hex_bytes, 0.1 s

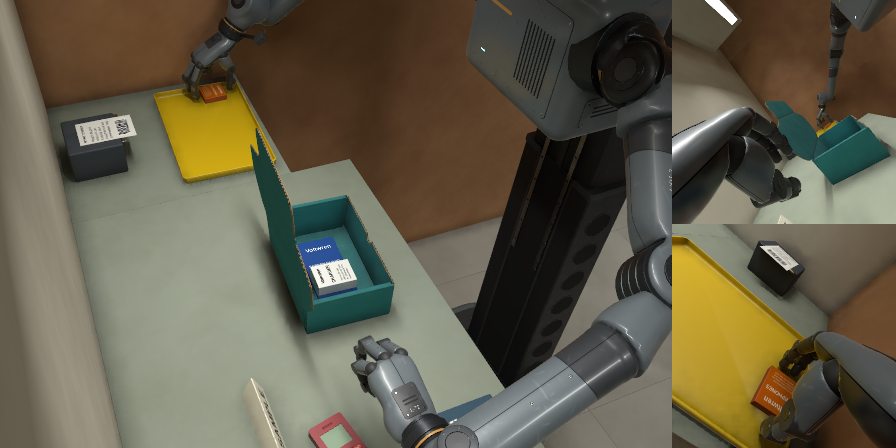R -250 953 1417, 0 100 -1, -91 -1 -42, 68, tips 17 5 123, 27 89 125, 6 89 125, -13 40 67. L 98 823 544, -34 71 62, 34 71 -62, 30, tips 17 -24 124, 26 -70 125, 6 -70 125, -13 -40 67. Base. Camera 979, 4 70 71, 100 -5 0

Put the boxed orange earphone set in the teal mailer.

803805830800800800499800800800800800800800800800800800800800800800800800800B0A800800800800800800800800800800800800800800800
